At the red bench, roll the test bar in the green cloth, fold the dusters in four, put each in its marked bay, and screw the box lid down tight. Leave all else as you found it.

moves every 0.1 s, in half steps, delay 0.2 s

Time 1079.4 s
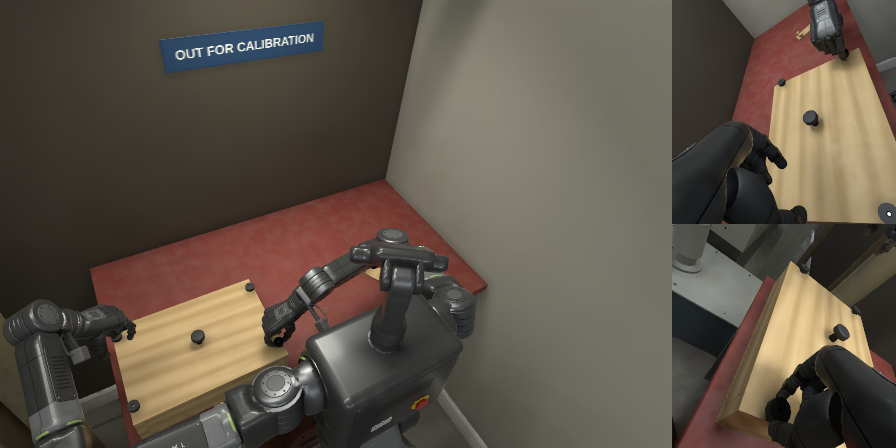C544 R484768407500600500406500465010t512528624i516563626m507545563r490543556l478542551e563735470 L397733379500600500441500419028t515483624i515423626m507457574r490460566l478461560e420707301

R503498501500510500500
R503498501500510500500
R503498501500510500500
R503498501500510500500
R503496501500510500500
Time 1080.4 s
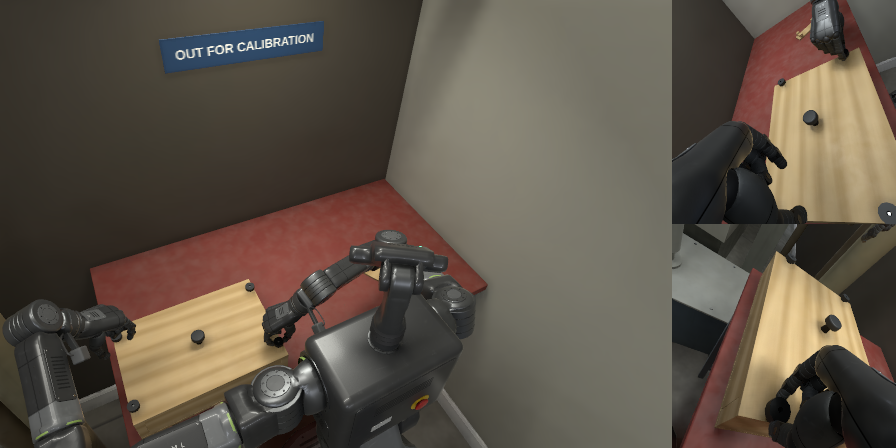C544 R484768407500600500403500477010t512529624i516563626m507545563r490543556l478542551e562736469 L396733379500600500441500419028t515483624i515423626m507457574r490460566l478461560e420707301

R503496488500508500500
R503496488500508500500
R503496488500514500500
R502496490498518501500
R503496492498520501500t513537482e484500494
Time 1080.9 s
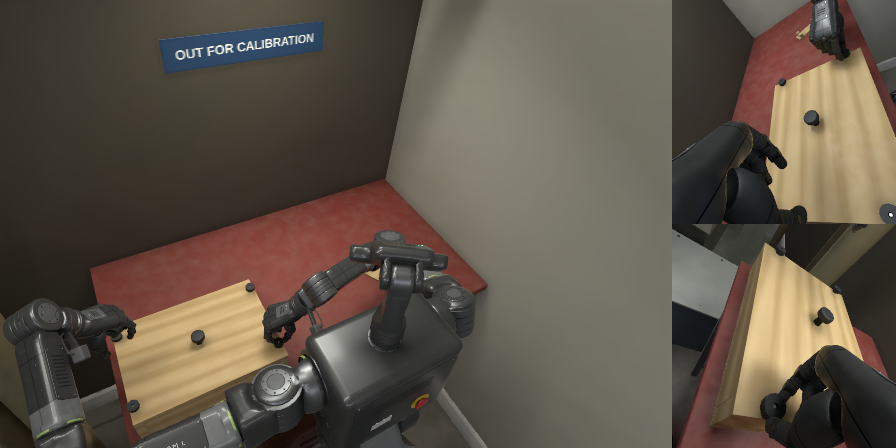C544 R484768408500600501401500484008t517530624i515562625m507545563r490543556l478542551e561736469 L396733379500600499441500419028t515483624i515423626m507457574r490460566l478461560e420707301

R503496492498520501500
R503498492500520500500
R502496490500518500500
R498494490498514501500t497531485i505476487
R493494494498510501500i503486492
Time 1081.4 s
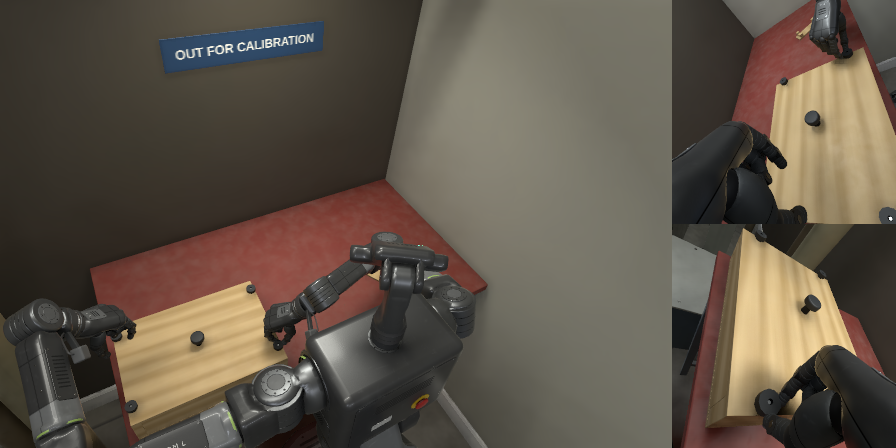C544 R485768408500600501400500500000t523536623i517550621m507545563r490543556l478542551e559737467 L397733379500600499441500419028t515483624i515423626m507457574r490460566l478461560e420707301

R494494496499508503500t494527486i503486491
R494494496501506502500t495529485i504484490
Rt495530485
Rt489496502i497512507m499499512r500497510l501497509
R500498500500500500500i498511507
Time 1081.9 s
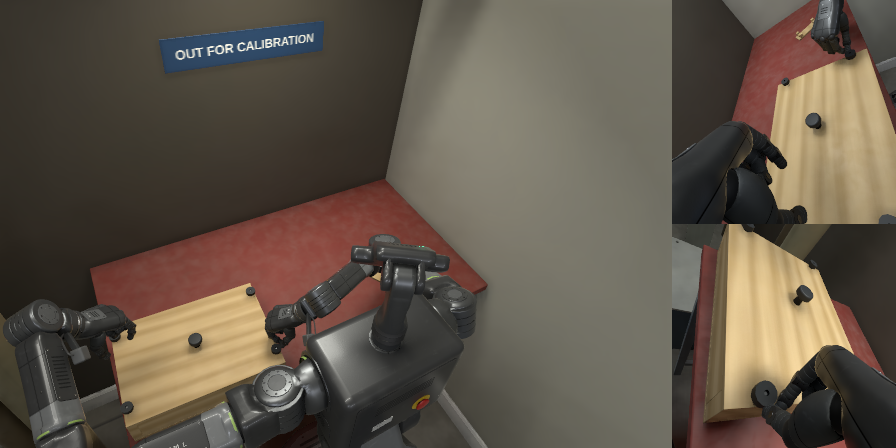C544 R485769407500600501400500509000t526539622i519542619m507545563r490543556l478542551e557738466 L397733379500600500441500419028t515483624i515423626m507457574r490460566l478461560e420707301

Rt489497501
Rt498509498i501496498m500501502r500500502
R505500502t502524491i504479489m500500497r500501498l500501498
Rt504535483i506469480r500500497l501500497
Rt504532482i506470480r500500498l501500498
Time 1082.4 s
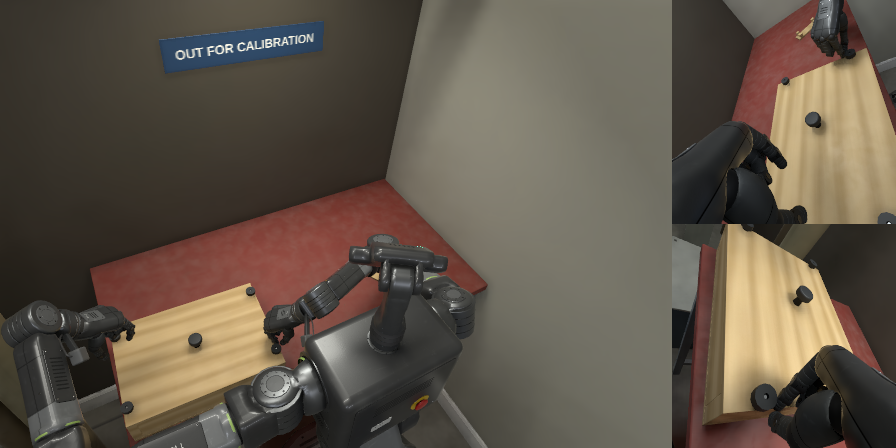C544 R484768407500600501400500509000t515537624i517551625m506544574r490540566l479539559e557738466 L396733378500600500441500419028t515483624i515423626m507457574r490460566l478461560e420707301

R503496501t503517491i503484490m501500500l501500500
R501494502t502490500i499511500m500500502r500500502l500500502
Rt502472502i498526502m500500503
Rt501472502i498527502r500500502l500500502
Rt500482501
